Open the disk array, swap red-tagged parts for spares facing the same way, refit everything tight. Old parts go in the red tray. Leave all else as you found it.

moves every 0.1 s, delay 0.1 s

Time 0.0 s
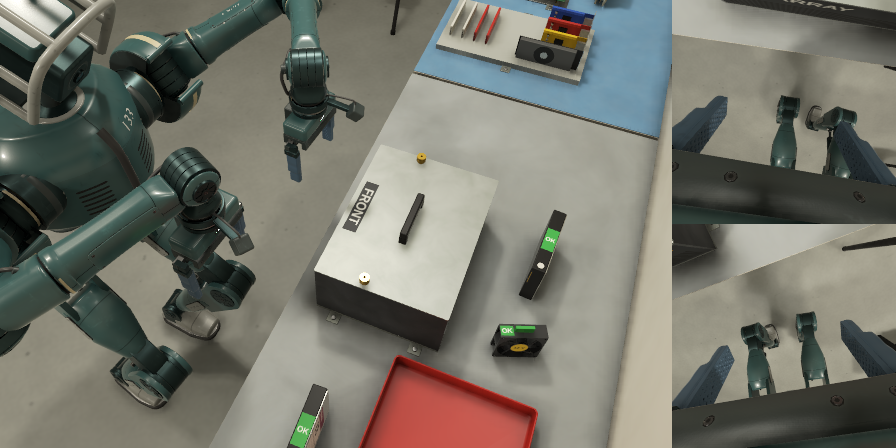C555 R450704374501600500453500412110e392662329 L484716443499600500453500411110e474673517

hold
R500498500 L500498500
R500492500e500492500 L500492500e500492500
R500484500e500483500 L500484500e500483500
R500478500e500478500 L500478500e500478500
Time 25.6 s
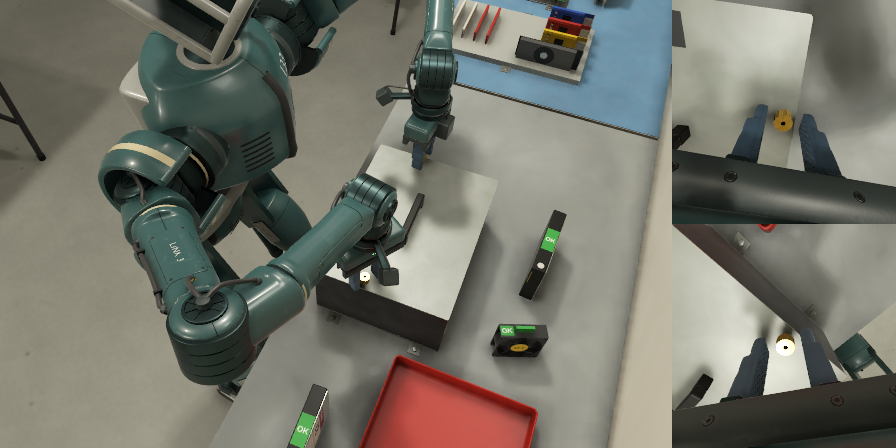C555 R510719377501600500411501455034e465650319 L537720446500600500557500582034e541646518

R500500500500558501500e500492503 L499500499500558500500
R500500500500559501500 L500501500500558500500
R500500500500559500500 L500500500500559499500e501504501
R500500500500558500500 L500500500500559500500
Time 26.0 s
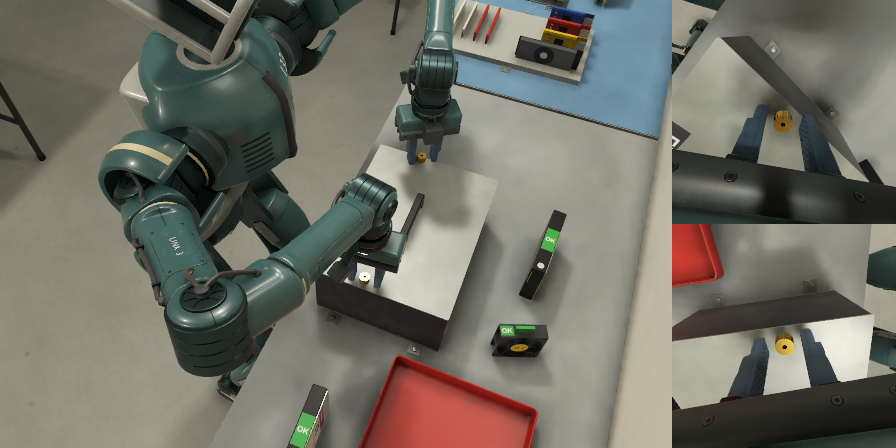C555 R510719377501600500409500541034e464647320 L537720446500600500600500508034e542649519

R499500500500559500500e499490504 L500500500500559500500
R500500500500559500500 L500500500500558500500
R500500500500558501500e499490505 L500500500501558500500e502503500
R500500500500558501500 L500500500501558499500
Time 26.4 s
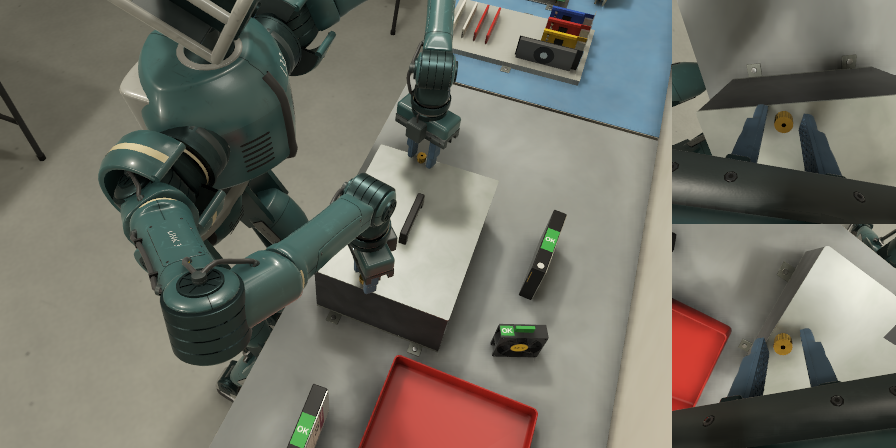C555 R509719377501600500475500597034e464643321 L537720446500600499569500427034e542652520

R500500500500559500500 L500500500500559500500
R500500500500558500500e499489505 L500500500500559500500e501505501
R500500500500558500500 L500500500500559500500
R500500499500558500500e499487507 L499500500500558500500
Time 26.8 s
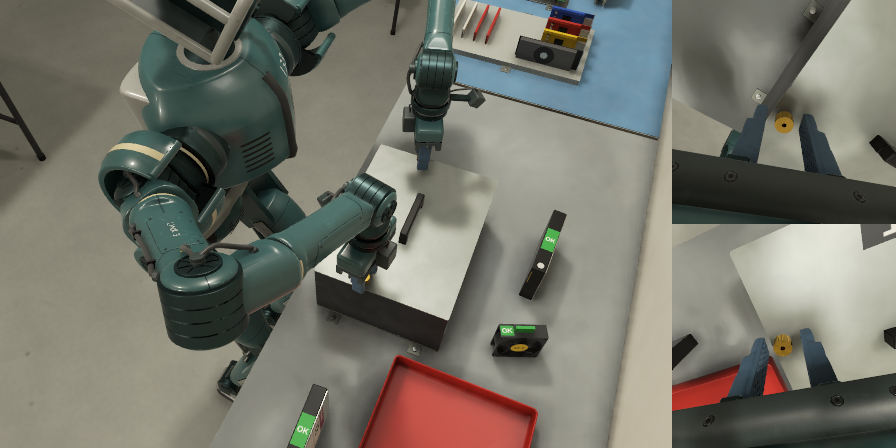C555 R509719377501600500559499581034e464639323 L537720446500600500486500401034e543654520

R500500500500559501500 L500500500500558500500
R500500500500559501500 L500500500501558499500e501503499
R500500500500554500466 L500501500501554499466
R500500500500533500500 L500500500500534500500
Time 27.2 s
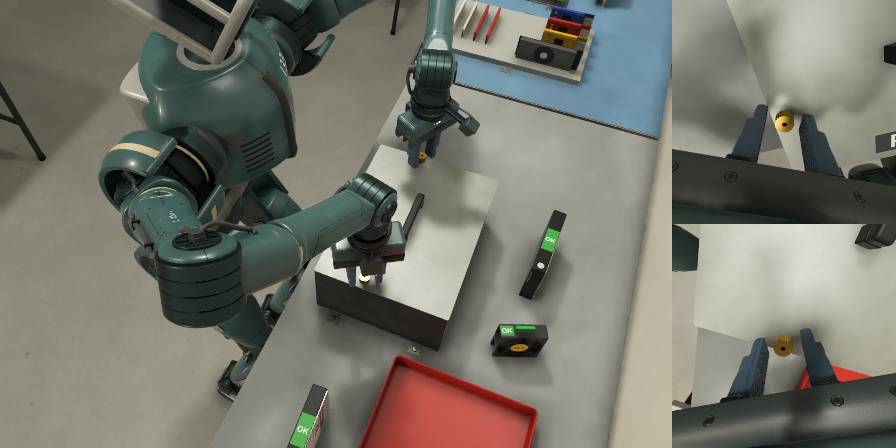C555 R510720377501600500600499505034e463633327 L537720446500600500415500447033e543656520

R500500500500512500500
L500500500500502500500
hold
hold
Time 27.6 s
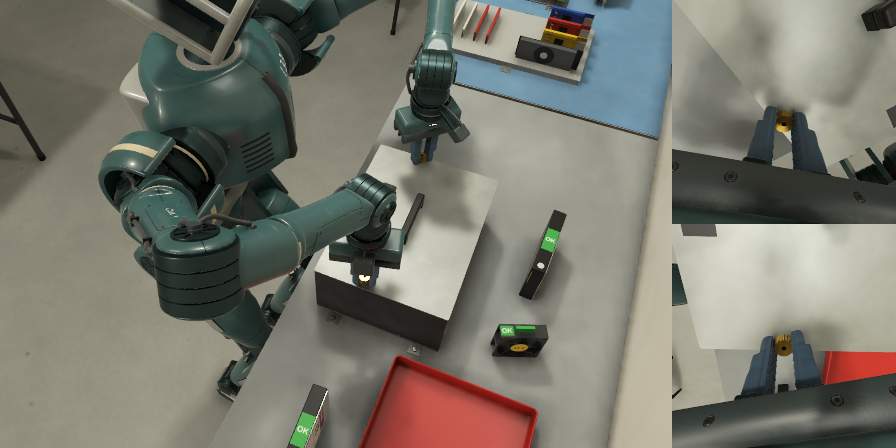C555 R509719377501600500599499485017e463632328 L537720446500600500406500466017e543657520

hold
hold
R501500500500475500500e500503497 L500500500500475500500e500496499
R501500500500451500500 L500500500500450500500
R501500500500442499500 L500500500500442500500e499494499
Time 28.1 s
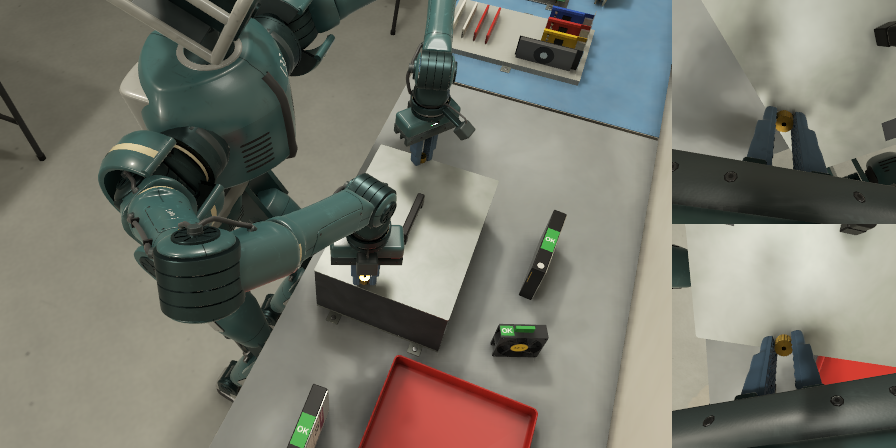C555 R509719377501600500599499511017e463632327 L537720446500600500418500443017e543657520

R501500500500441499500 L500500500500441500500
R501500500500441499500e500511493 L500500500500442500500e499494499
R501500500500441499500 L500500500499442500500
R501500501500442499500 L500500500499441500500e498493500
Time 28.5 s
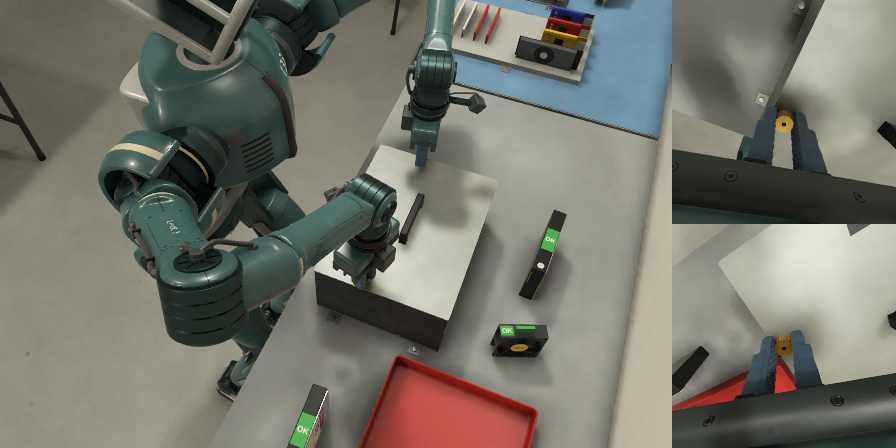C555 R509719377500600500554500584017e464638324 L537720446500600500492500400017e543654520

R501500501500441499500 L501500500499441500500
R501500501501441499500e500509495 L501500500499441500500
R501500501501442499500 L501500500499441500500
R501500501501441499500 L501500500499441500500e498494500
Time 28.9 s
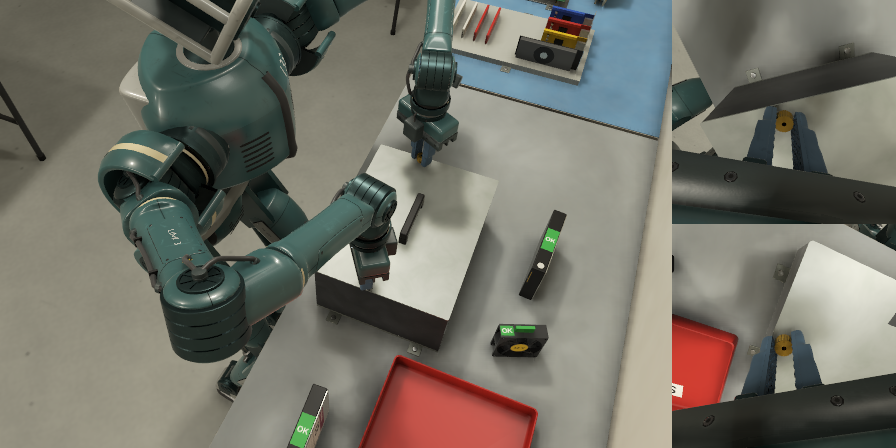C555 R509719377500600500469500595017e464642322 L537720446500600500573500432017e543652519

R501500501501441499500 L501500500499441500500
R501500501500441499500e500508497 L501500500499441500500
R501500501500441499500 L501500500499442500500e497492500
R501500501500441499500 L501500500499441500500
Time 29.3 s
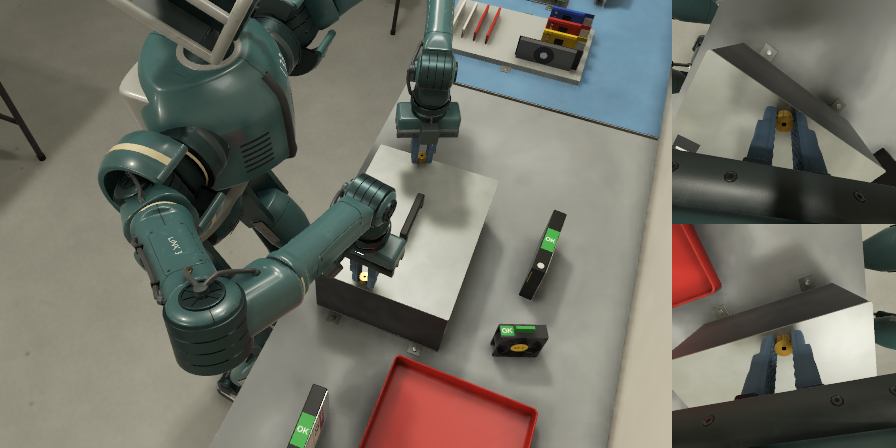C555 R509719377501600500407501536017e464646320 L537720446500600500599500514017e542650519

R501500501501441499500 L501500500500441500500
R501500501501441500500e500506498 L501500501500442500500e498492499
R501500501500441499500 L501500501500441500500
R501500501500442499500 L501500501500442500500
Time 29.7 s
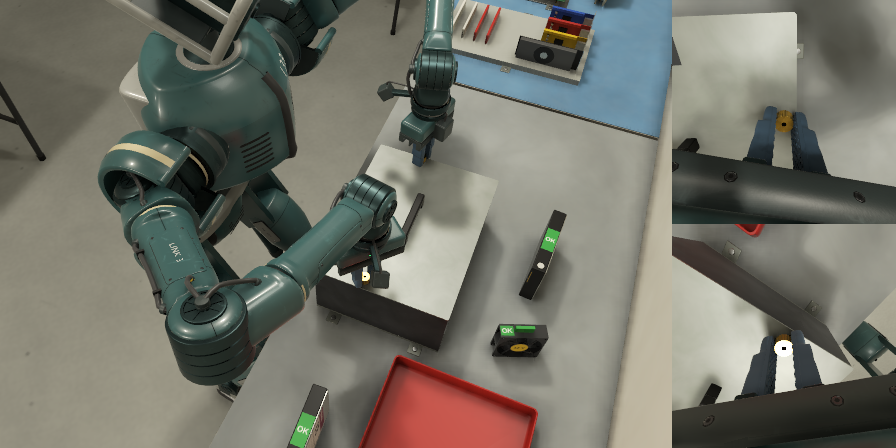C555 R509719377501600500414501450017e464650319 L537720446500600500552500585017e541646518

R501499501500441499500e500506498 L501500500499441500500e497491498
R501499501500442499500 L501500500499441500500
R501500501500441499500 L501500500500441500500
R501499501500441499500e500505499 L501500501500442500500e496490498
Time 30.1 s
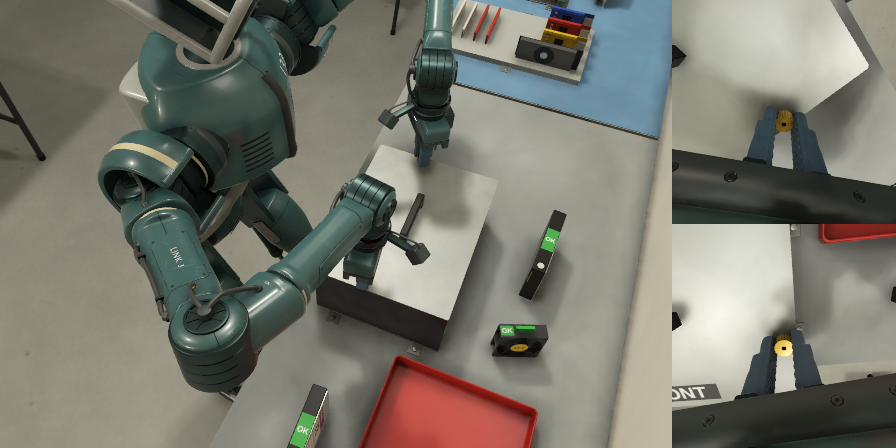C555 R509719377501600500485500401017e465653318 L537720446500600500466500594017e540643518

R501499501500446499500 L501500501499446500500
R501499501501466500500 L501500501500466500500
L501500500500487500500
R501500501500498499500
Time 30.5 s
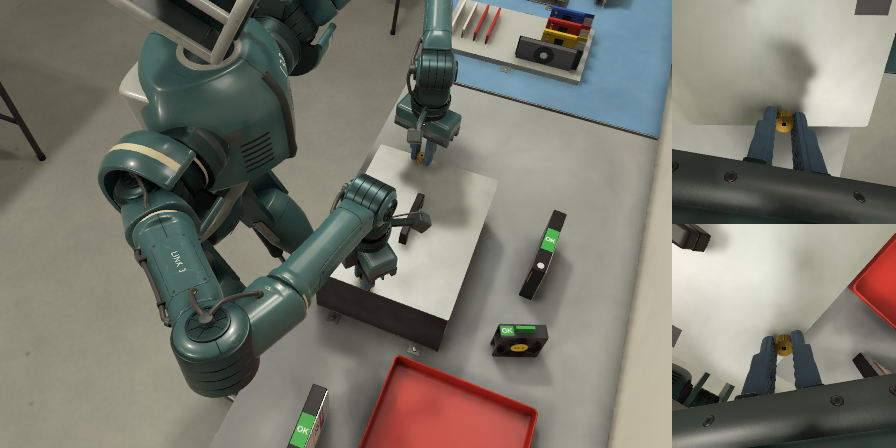C555 R509719377500600500546500411017e465655317 L537720446500600500417500556017e538639517

hold
hold
R501500501501501500510 L501500501500501499510
R501500501501501500507 L501500500500501499507
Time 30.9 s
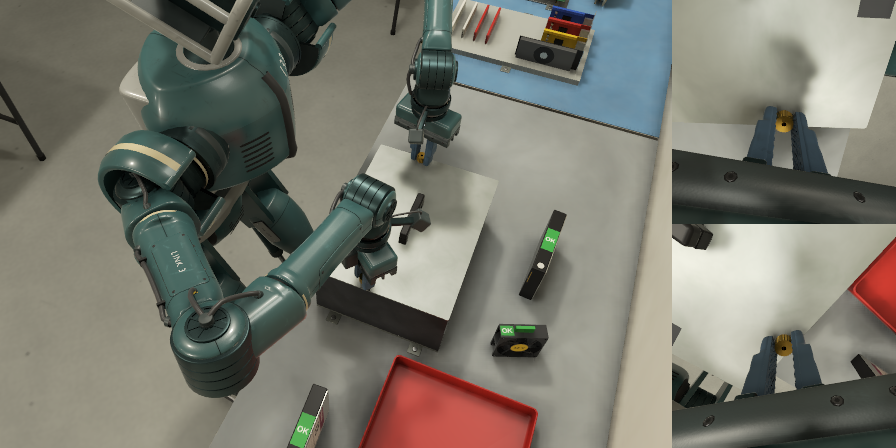C555 R509719377501600500547500412017e465655317 L537720446500600500416500555017e539639516

R500500501500500500500
hold
R500500500500504500510 L500500500500504500510
R500500500500525500500e499495501 L500500501500525500500
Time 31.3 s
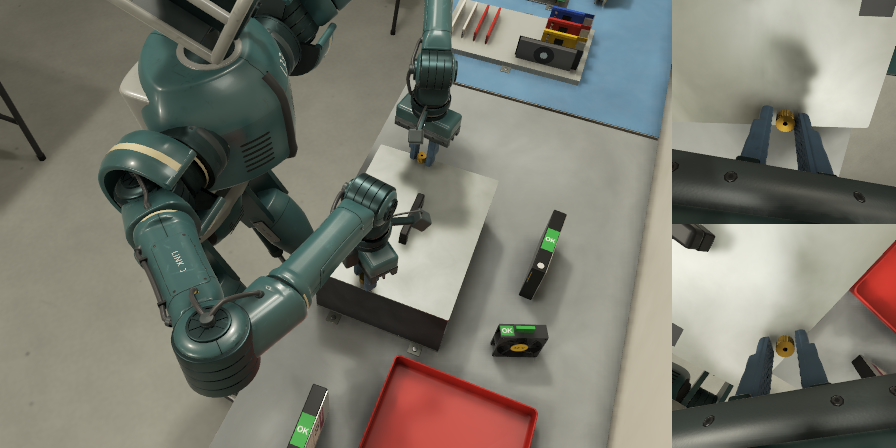C555 R509719377501600500546500411024e465655317 L537720446500600500417500556024e538639516

R500500500500547500500 L500500501500547500500
R500499500500557500500 L499500500500557500500e503508502
R500500500500559501500 L499500500501559500500
R500500500500559501500e499492501 L500500500501559500500
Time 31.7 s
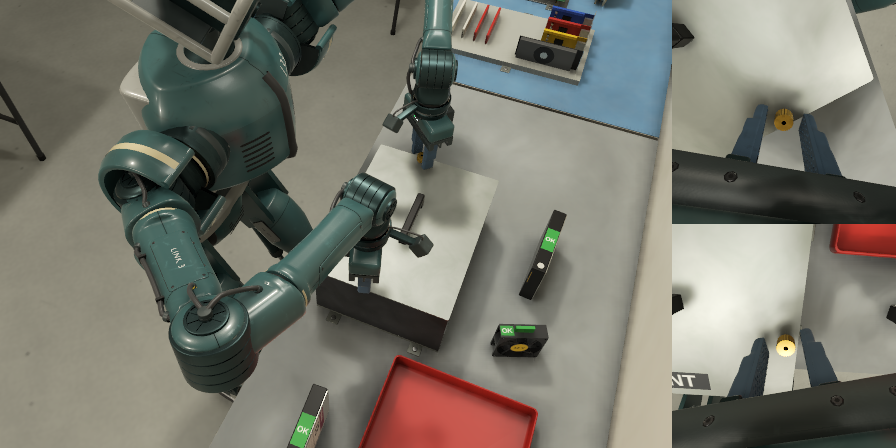C555 R510719377501600500479501402034e465653318 L537719446500600500472500596034e539642518

R500500500500559500500 L501500500500558500500
R500500500500558500500 L500500500500558500500
R500500500500558501500e499492502 L499500500500558500500e502505501
R500500500501559501500 L500500499500559500500
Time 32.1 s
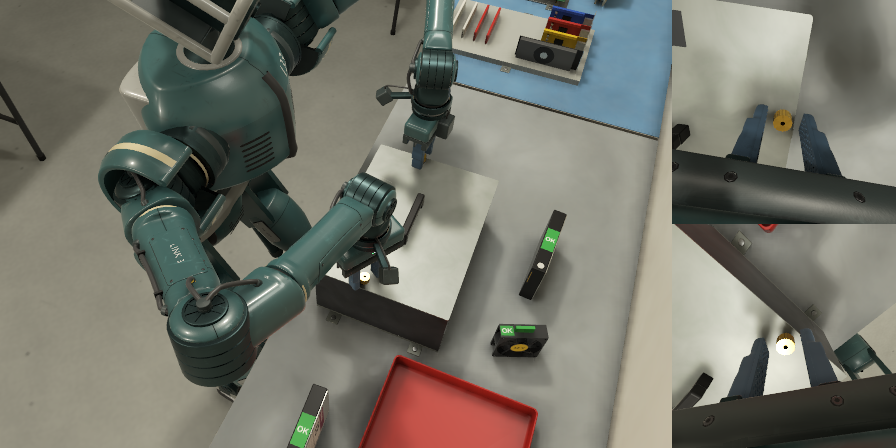C555 R510719377501600500411501455034e465651318 L537720446500600500556500583034e541646519

R500500500500559500500 L500500499500559500500
R499500500500559500500e498491503 L500501500500559499500
R500500500500559500500 L500500500500559499500e501505501
R500500500500559500500 L499500501501559500500
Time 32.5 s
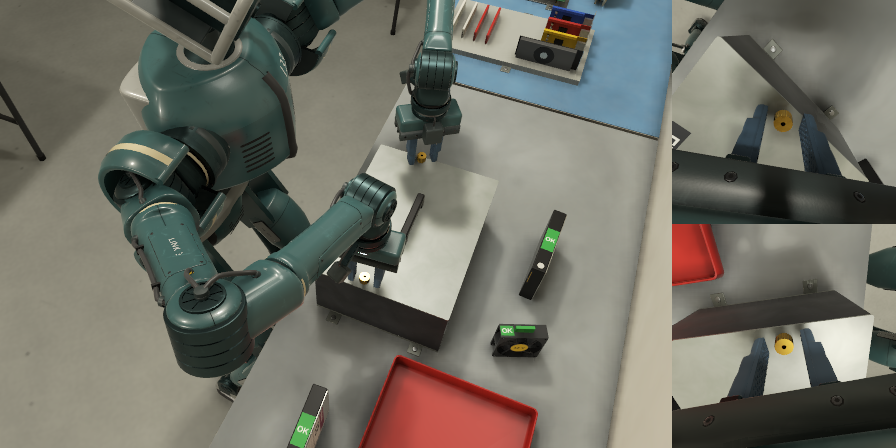C555 R509719377501600500409501541034e464647320 L537720446500600500600500508034e542649519

R500500499500558501500 L500500500501558500500
R500500499500558501500e499491504 L501500500500558500500e501505501
R500500500500558500500 L500500500500558500500
R500500501500559500500 L500500500500559500500
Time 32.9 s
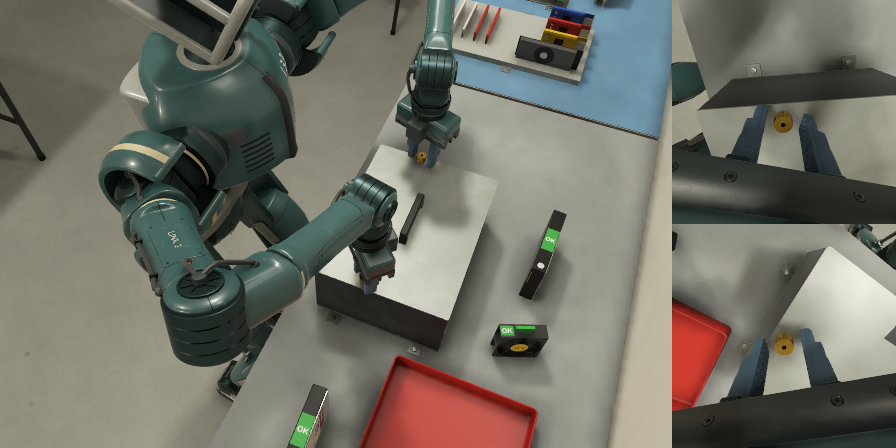C555 R510719377501600500474500597034e464643321 L537720446500600500569500428034e542652520

R500500500500559500500e500489505 L500500500500559500500e501505500
R500500499500559500500 L500500500500559500500
R500500500500559500500e499488506 L499500500501559500500
R500500500500558501500 L500500500501558500500
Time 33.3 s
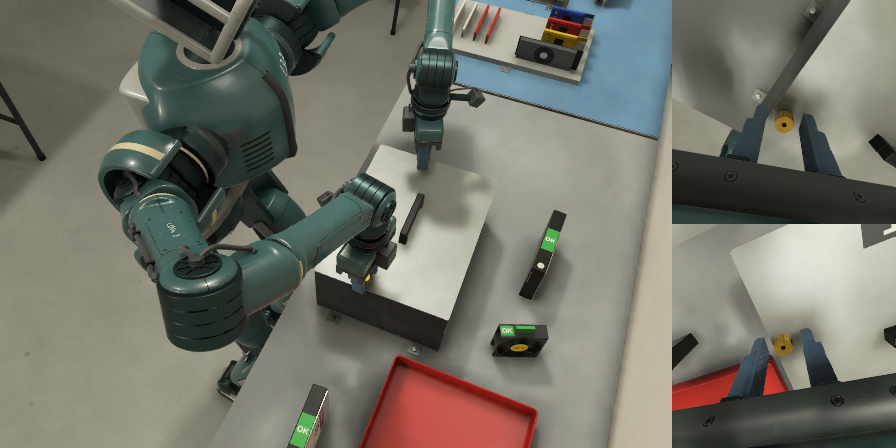C555 R509719377501600500559499580034e463639323 L537720446500600500487499401034e543654520

R500500500500558501500 L500500500500558500500e500502500
R500500500500559500500e499486508 L500501500500559500500
R500500500500555500466 L500500500500555499466
R500500500500533500500 L500500500500533500500
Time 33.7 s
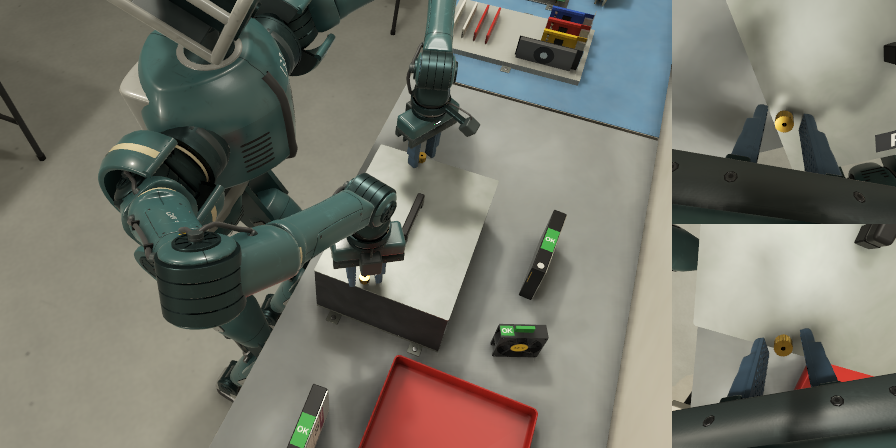C555 R509719377501600500600499505034e463633327 L537720446500600500415500447034e543656520

R500500500500512500500 L500500500500512500500
hold
hold
hold
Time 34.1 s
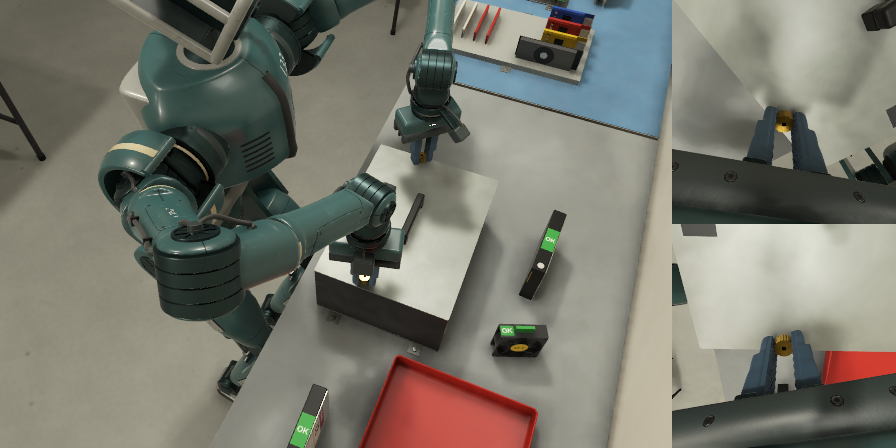C555 R509719377501600500599499485017e463632328 L537720446500600500406500465016e543657520

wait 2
R501500500500475500500 L500500500500475500500
R501500500500451500500 L500500500500451500500
R501500500500442500500e500511493 L500500500500443500500e499494499
R501499500500441500500 L500500500500442500500
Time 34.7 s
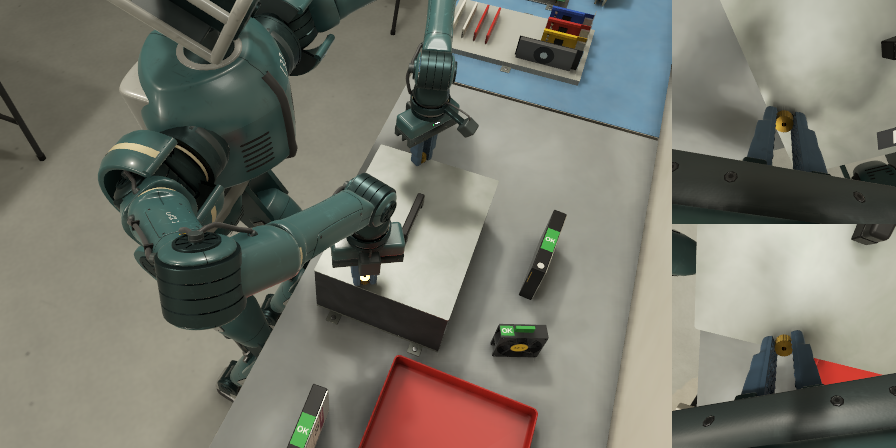C555 R509719377501600500598499521017e464634326 L537720446500600500425500434016e543656520

R501499500501440499500 L500500500500441500500
R501500500501442499500e500510494 L500500500499441500500e498494500
R501500501500442499500 L500500500499441500500
R501500501500441499500 L501500500499442500500
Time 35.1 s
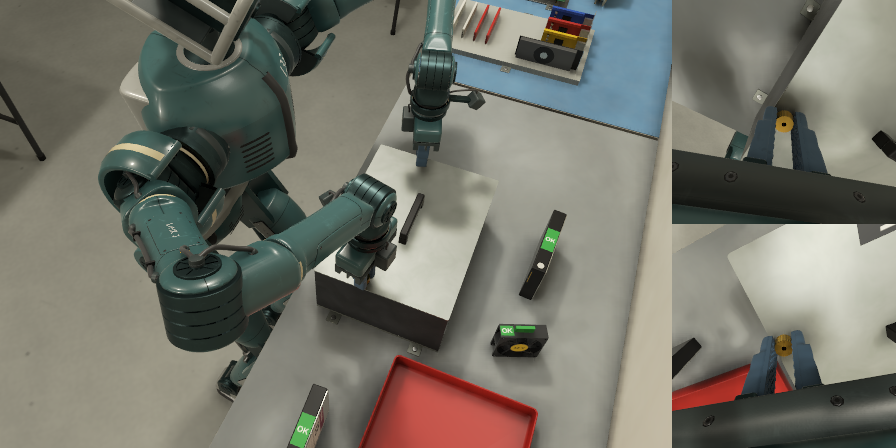C555 R509719377501600500544499590017e464639323 L537720446500600500504500400016e543654520

R501499501500440499500 L501500500499441500500e498493500
R501499501500442499500 L501500500499442500500
R501499501501442499500e499508496 L501500500499442500500
R501499501501442499500 L501500500499441500500
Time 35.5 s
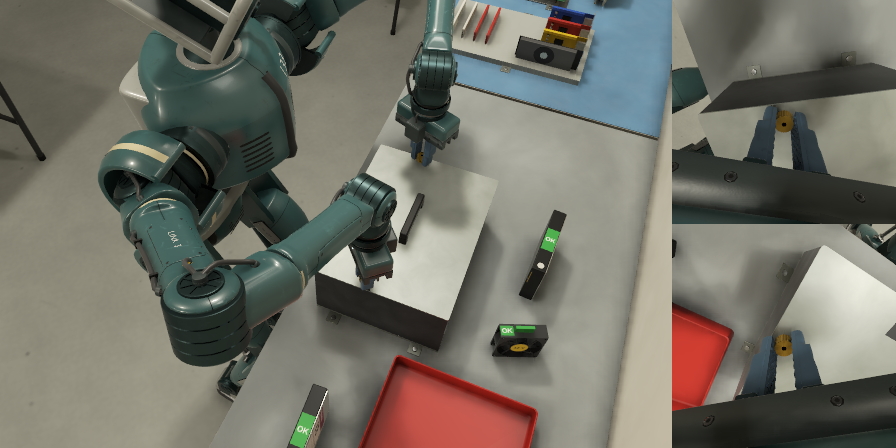C555 R509719377501600500458500591017e464644321 L537720446500600500580500440016e542651519

R501500501500441499500 L501500500499441500500e497492499
R501500501500441499500 L501500500500441500500
R501499501501441499500e499506497 L501500500500441500500
R501499501500441500500 L501500500499441500500
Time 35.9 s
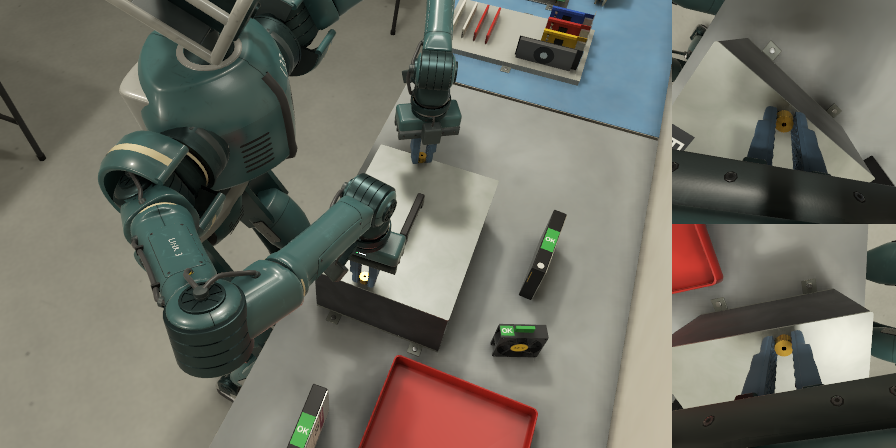C555 R509719377501600500403501525017e464648319 L537720446500600500597500525016e542649519

R501499501500441499500 L501500501499441500500e497492499
R501499501501441499500 L501500501500441500500
R501499501500442499500e500506498 L501500500500442500500
R500500501500442499500 L500500500500442500500
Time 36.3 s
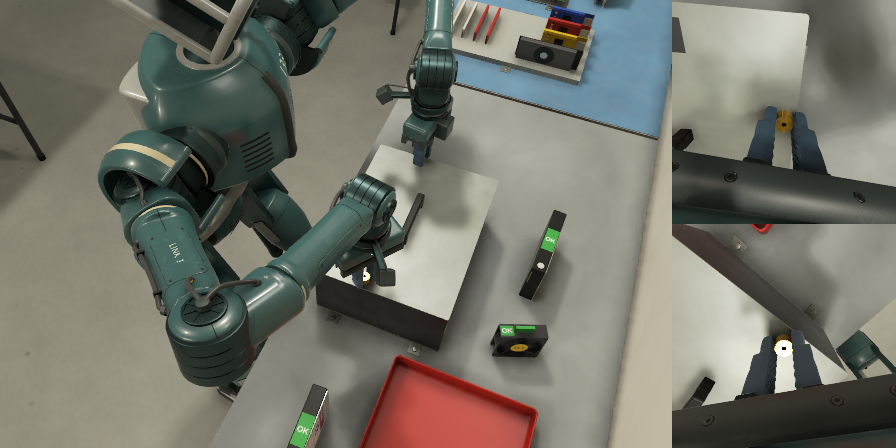C555 R509719377501600500420501440017e465651318 L537720446500600500542500591016e541645518

R500500501500441500500 L500500501500441500500e496490498
R501500501500441500500e501505499 L500500501500442500500
R501500501500441500500 L500500500500441500500
R501499501500446499500 L501498500500446500500
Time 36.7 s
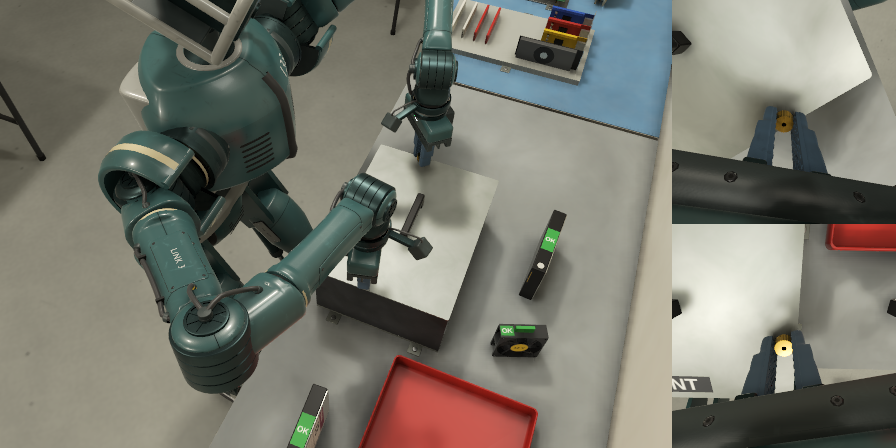C555 R509719377501600500496500400017e465653318 L537720446500600500456500590016e539642517

R501493501501466499500 L501492500500466500500
R501484501 L501485500
R501475501500498500500e496486502 L500476500499498500500
R499472500e496484503 L500471500
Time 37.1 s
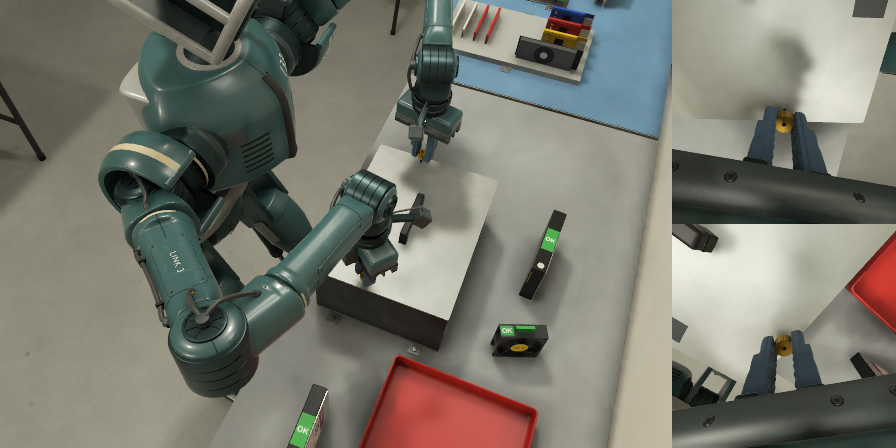C555 R510716377501600501546500411017e464654317 L537716446500600500417500556016e538639517

R499481500 L500480501
hold
hold
R500500500
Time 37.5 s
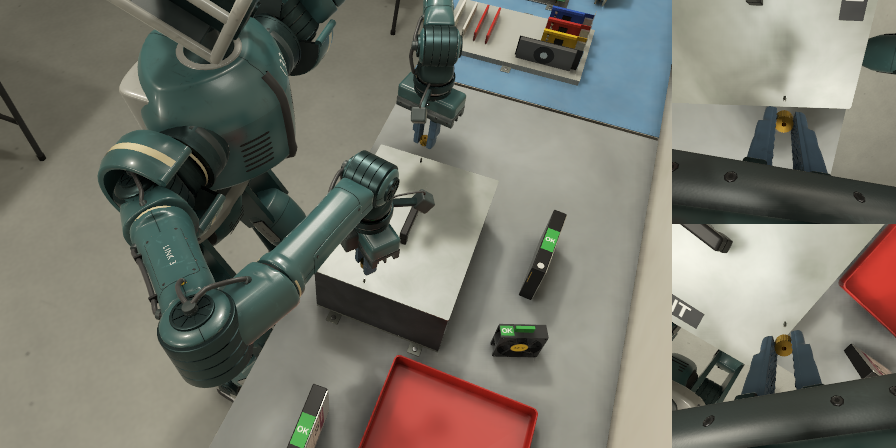C555 R509708377501600500547500412017e463650318 L537708446500600499417500555016e535636520

hold
hold
R495507489500513500500 L500507512501518500500
R489516477500527500500 L499515525501537500500e497517524
R486528471500533500500 L498525532500546500500e495524532
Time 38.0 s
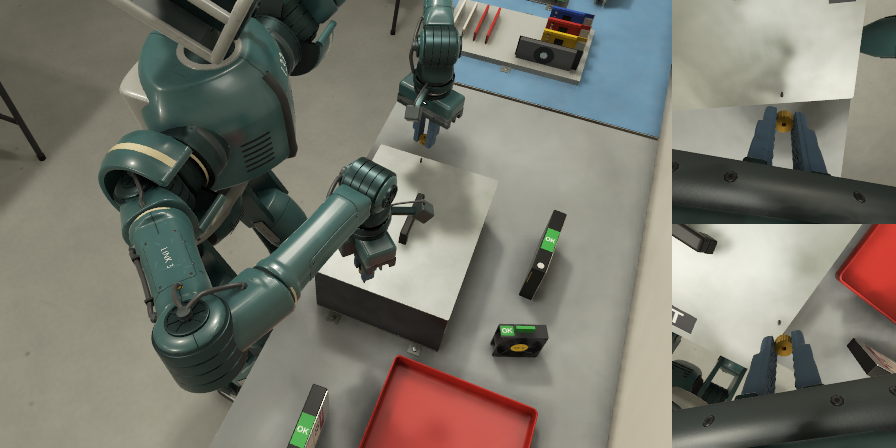C555 R508710373501600500534500406017e461651317 L537710449500600500429500570016e536638521

R485537470500534501500 L499534534500549500500e495531532
R487544474500530501500 L499543532500546500500e496539530
R489548478499525500500 L499549529500542499500e495542526
R491549481499521500500 L499551526501539499500e494541523
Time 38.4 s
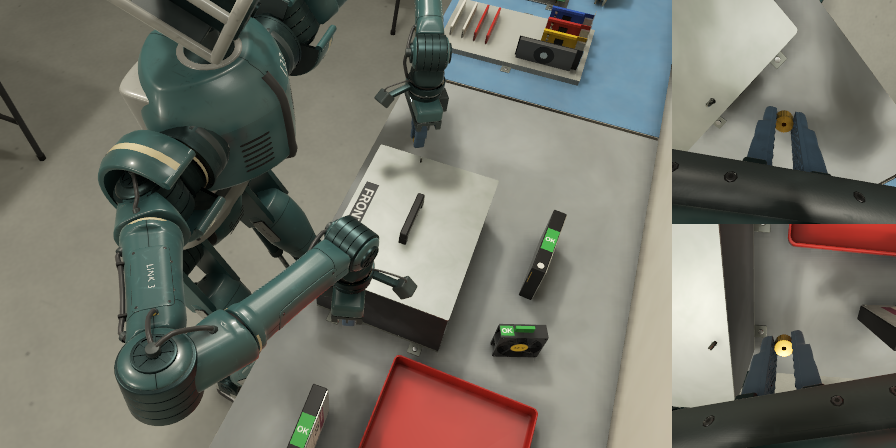C555 R502728361500600500487500401017e450659311 L536727463499600499491501600016e533651535

R492548484500519500500 L499550523501535500500e493539519
R494540489500514500500 L499543517500525500500
R497532494500507500500 L500534510500514499500
R499523497500503500500 L500525504500506499500e501515500
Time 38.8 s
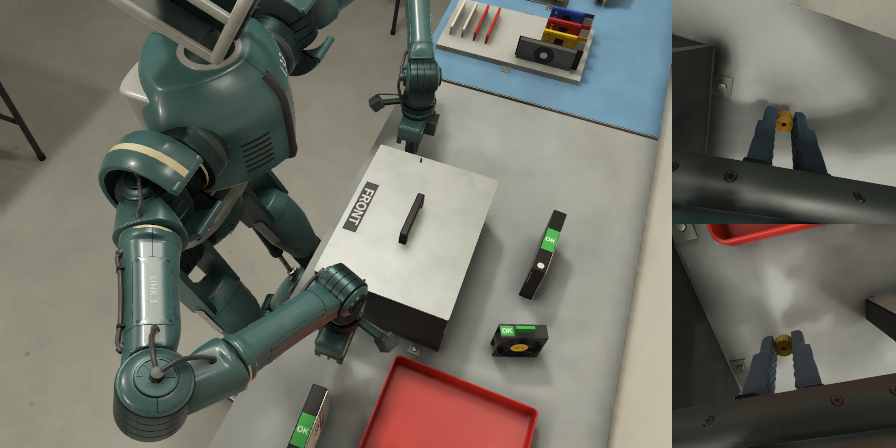C555 R499747355500600500463500407017e446668308 L536747472500600500535500594016e530667543

R500516499 L500517501500502500500e501513500
R500507500 L500509501
R500502500
hold
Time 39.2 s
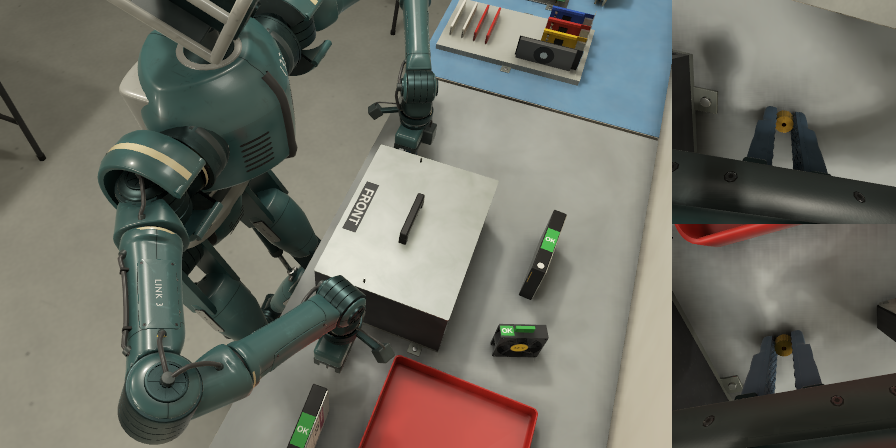C555 R499753355500600500461500408017e447671309 L536753473500600500538500593016e531672543

hold
L500501500
R500500500500500500515 L500501500500500500515
L500500500
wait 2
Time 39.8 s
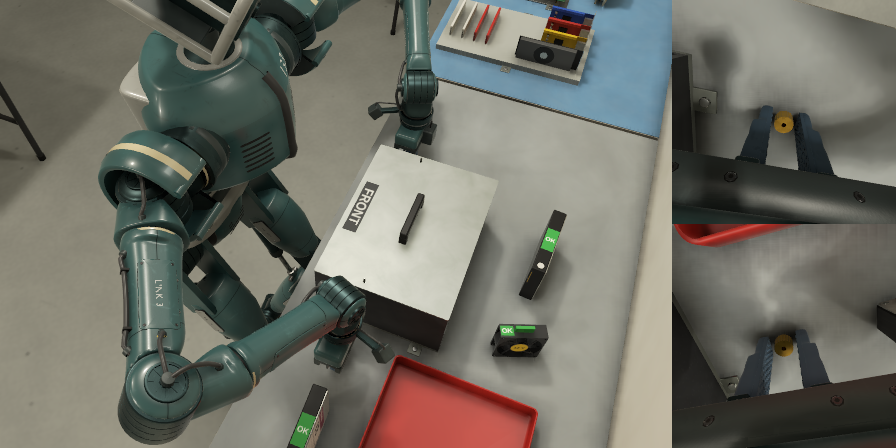C555 R499753355500600500461500408030e447671308 L536753473500600500538500592029e531672543

R500498500 L500497499500500500508
R500487498 L500485498500501500500
R499474496 L499470495500503500500
R496463491 L499456490500506500500
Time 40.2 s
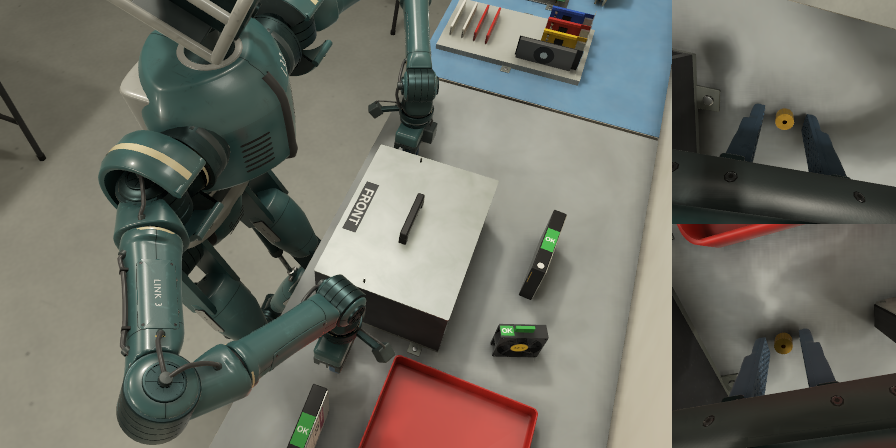C555 R499750354500600500461500408032e446670308 L536750472500600500539500592039e530671544

R494456485e476485499 L499447485500510500500
R493453482e472485499 L499443482500512500500e507476487
R492454481 L498445480500514500500e508471484
R492453480 L498449472500519500500e513471475
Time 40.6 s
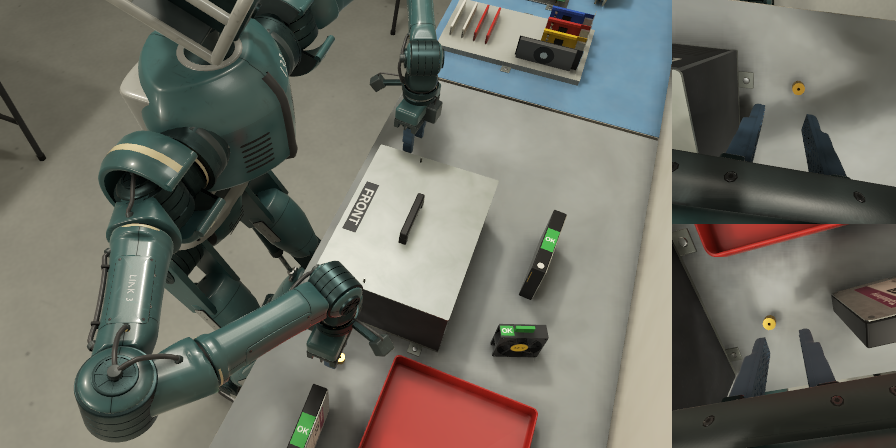C555 R497732349500600500461500408032e435664307 L536728467501600500551500586039e531663541

R492455481 L497457464501525501500
R494462484 L496471454501532501500
R495471487 L495484445500538500500
R497485493 L495493441500540500500
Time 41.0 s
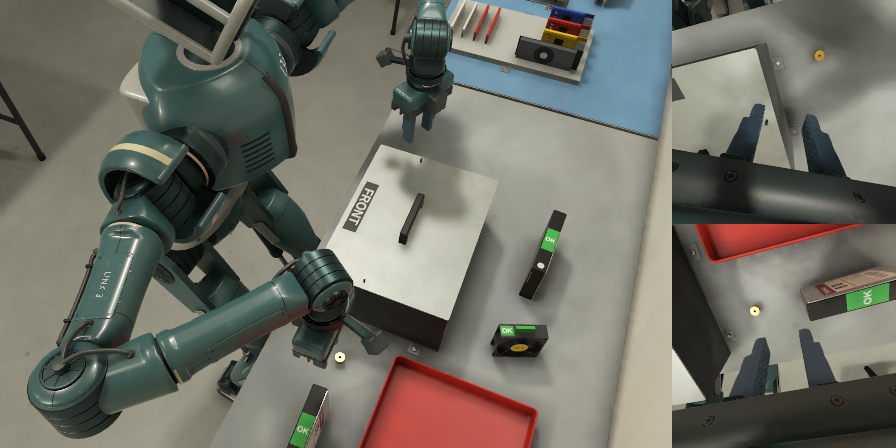C555 R493712341501600501462501408032e426662308 L534710451500600500579500561039e539652526

R500496498499500500500 L494496440500541500500e516492438
L494496441499542500500e510495440
R500500500 L495496442499541500500
L496497450499534499500
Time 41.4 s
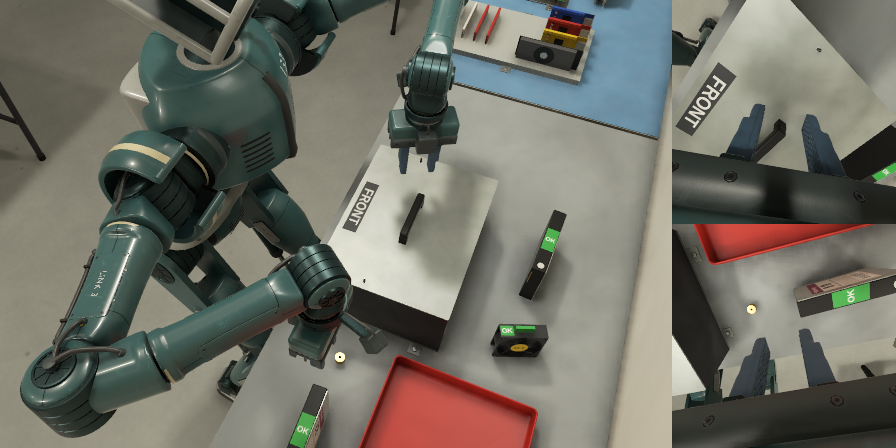C555 R493708339500600500462500408032e425661308 L532707425500600501600500502039e547648499

L497498461499527499500
L499499479500515500500
L500500493500505500500
hold
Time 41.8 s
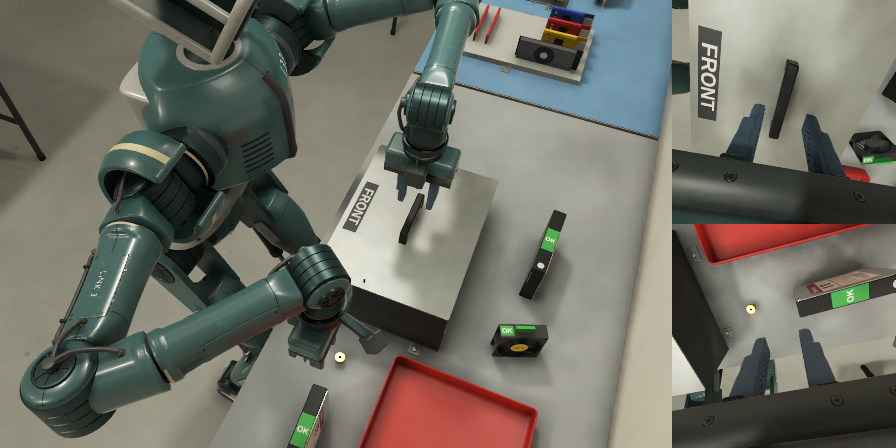C555 R492708339500600500462500408032e425661308 L530705409500600501593501463039e547649482

hold
L499511501499500500500
L498521501
L499526501500500501500
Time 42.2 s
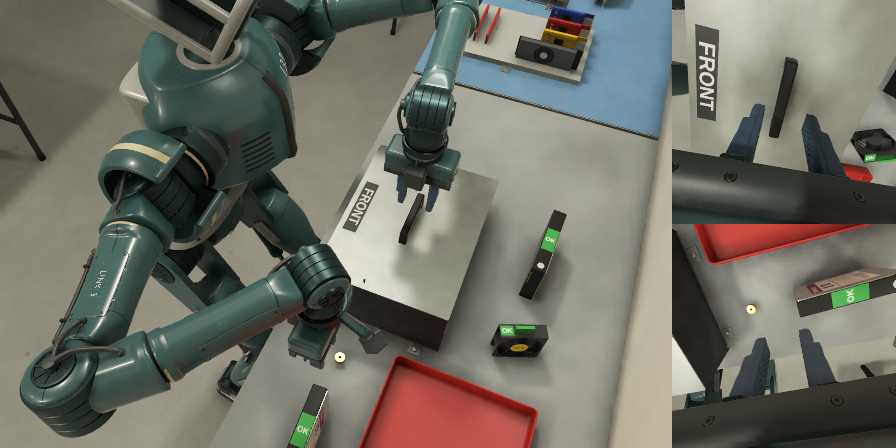C555 R492708339500600500462500408032e425661308 L530707408500600500593500462039e547650482

L499525501
L499520500
L500514500
L500507500
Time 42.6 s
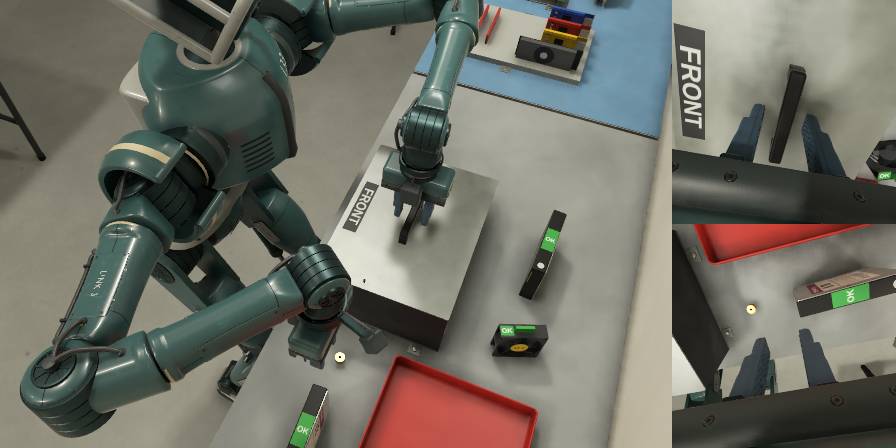C555 R493708339500600500462500408032e425661308 L529718409499600500593501462039e549655481

hold
L500500500
L500500500500500500460
hold
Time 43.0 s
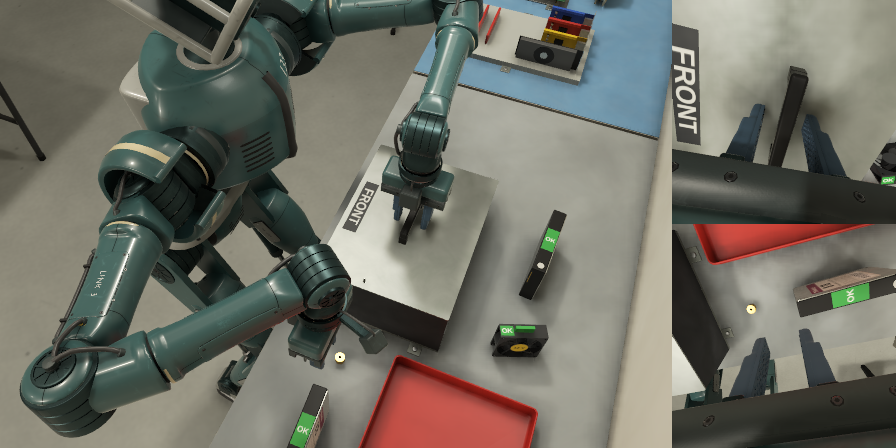C555 R492708339500600500462500408032e425661308 L529719409499600500593501462039e549656481

hold
hold
hold
hold
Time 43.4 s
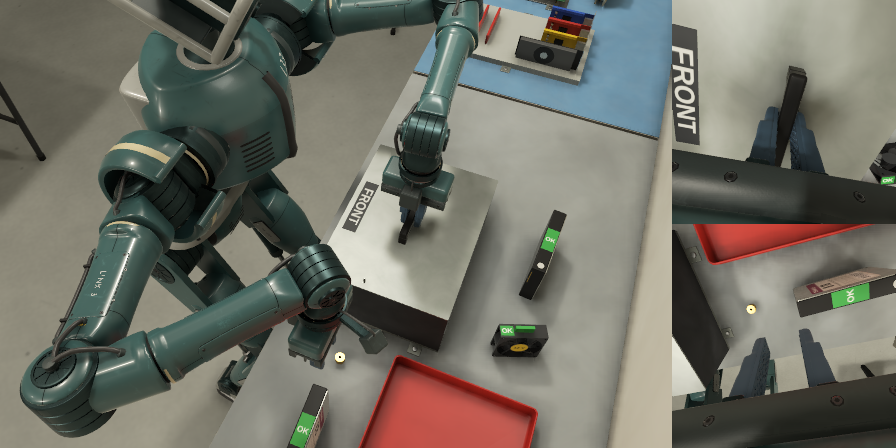C555 R493708339500600500462500408032e425661308 L529719409499600500593501462014e549656481

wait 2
L500487500
L500476501
L502474503e497486506
L506478508e498488511
